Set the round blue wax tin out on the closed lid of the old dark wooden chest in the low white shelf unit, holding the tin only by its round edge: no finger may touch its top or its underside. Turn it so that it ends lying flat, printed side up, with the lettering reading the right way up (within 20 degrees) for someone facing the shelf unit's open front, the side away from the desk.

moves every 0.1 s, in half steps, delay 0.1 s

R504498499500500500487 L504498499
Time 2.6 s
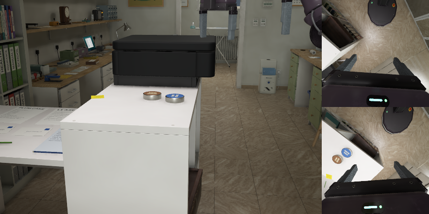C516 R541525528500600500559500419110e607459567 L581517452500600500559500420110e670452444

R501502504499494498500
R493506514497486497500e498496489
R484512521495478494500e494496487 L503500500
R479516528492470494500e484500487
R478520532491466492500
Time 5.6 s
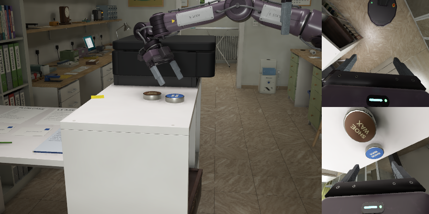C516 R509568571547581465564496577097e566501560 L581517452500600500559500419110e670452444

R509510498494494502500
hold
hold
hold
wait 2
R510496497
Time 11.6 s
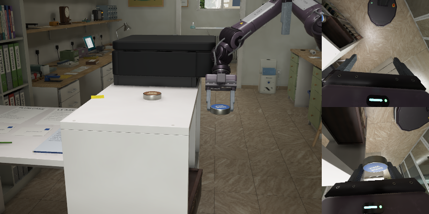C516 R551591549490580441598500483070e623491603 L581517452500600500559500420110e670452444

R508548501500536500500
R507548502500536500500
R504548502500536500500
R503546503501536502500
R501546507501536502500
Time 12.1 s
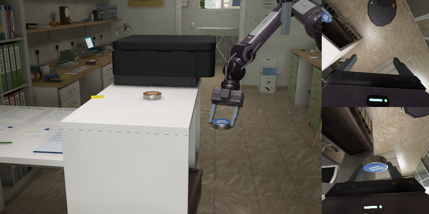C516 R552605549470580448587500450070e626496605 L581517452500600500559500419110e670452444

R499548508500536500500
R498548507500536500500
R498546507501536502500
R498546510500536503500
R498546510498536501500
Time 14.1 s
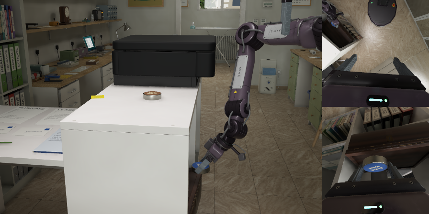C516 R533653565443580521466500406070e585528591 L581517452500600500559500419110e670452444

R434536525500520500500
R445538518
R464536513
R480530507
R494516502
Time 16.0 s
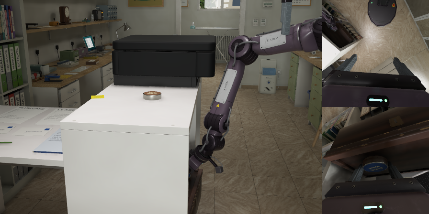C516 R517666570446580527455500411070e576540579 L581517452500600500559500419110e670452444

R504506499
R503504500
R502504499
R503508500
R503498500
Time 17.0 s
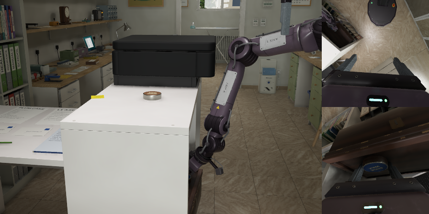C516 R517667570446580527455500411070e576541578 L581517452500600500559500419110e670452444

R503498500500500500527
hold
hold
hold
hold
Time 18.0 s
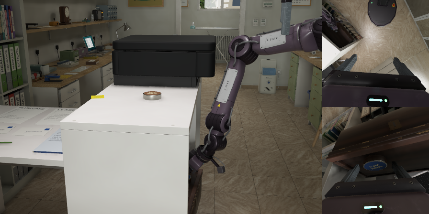C516 R520664569446580527455500411097e577539579 L581517452500600500559500420110e670452444

R578454481
R574468482
R558484485
R530494492
R509498498
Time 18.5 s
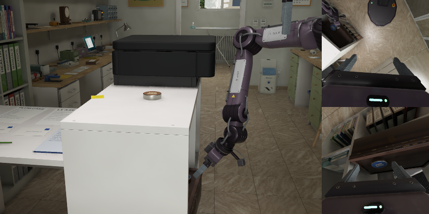C516 R537656565446580527455500411097e582532588 L582517452500600500559500420110e670452444

R503500500
hold
hold
hold
hold
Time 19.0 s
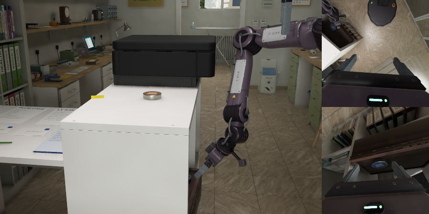C516 R537656565446580527455500411097e582532588 L581517452500600500559500419110e670452444

hold
hold
hold
hold
hold
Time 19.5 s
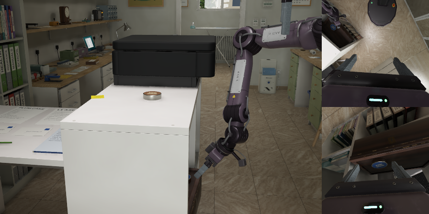C516 R537656565446580527455500411097e582532588 L581517452500600500559500419110e670452444

hold
hold
hold
hold
hold
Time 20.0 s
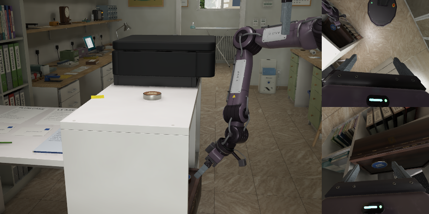C516 R537656565446580527455500411097e582532588 L581517452500600500559500419110e670452444

done
